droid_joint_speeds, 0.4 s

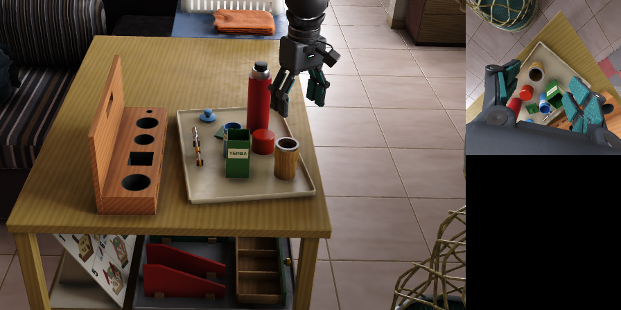R joints 109 26 82 118 105 82 -42, 563 57 224, -1 0 -100, 74 67 -1, 82. Torso joints 593. Camera 502 1185 838, 14 -82 -56, -98 -19 3

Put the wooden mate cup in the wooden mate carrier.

[-0.09, 0.11, -0.21, 0.03, -0.20, -0.14, 0.59, 0.27, -0.003]
